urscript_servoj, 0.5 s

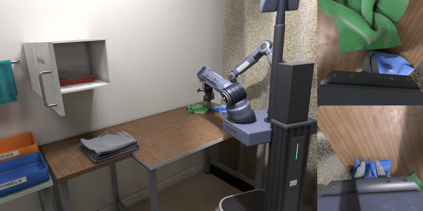R joints -15 52 2 88 -31 51 36, 511 -84 102, 0 -5 -100, -3 100 -5, 30. L joints -1 78 25 46 -47 62 -112, 664 50 43, 9 -9 -99, 61 -78 12, 3. Torso joints 538. Base. Camera -1135 969 665, 93 -24 -28, -27 -96 -6
servoj([-0.2555, 0.9001, 0.0322, 1.5379, -0.5404, 0.8963, 0.6266]) # right
rq_move(185) # right
servoj([-0.0198, 1.3625, 0.4448, 0.8111, -0.8226, 1.0826, -1.9474]) # left
rq_move(248) # left
set_torso([0.538])
set_base([0.000, 0.000, 0.0000])

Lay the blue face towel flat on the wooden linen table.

servoj([-0.2650, 0.9167, 0.0335, 1.5148, -0.5365, 0.9065, 0.6317]) # right
servoj([-0.0403, 1.2873, 0.4361, 0.7889, -0.8111, 1.1794, -1.9560]) # left
rq_move(255) # left
set_base([0.000, 0.000, -0.0001])
